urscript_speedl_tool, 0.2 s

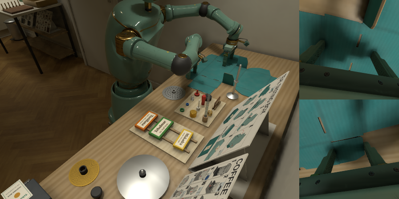R 219 652 1020, 3 100 3, -63 4 -78, 68. L 480 651 1162, 0 100 0, -63 0 -78, 110. Base. Camera 666, -4 63 77, 100 6 0

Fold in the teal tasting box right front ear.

speedl(in_tool([0.001, -0.001, -0.012, 0.00, 0.00, 0.00]), a=5) # right
rq_move(101) # right
speedl(in_tool([0.000, 0.000, 0.000, 0.00, 0.00, 0.00]), a=5) # left
rq_move(0) # left
set_base([0.000, 0.000, 0.00])
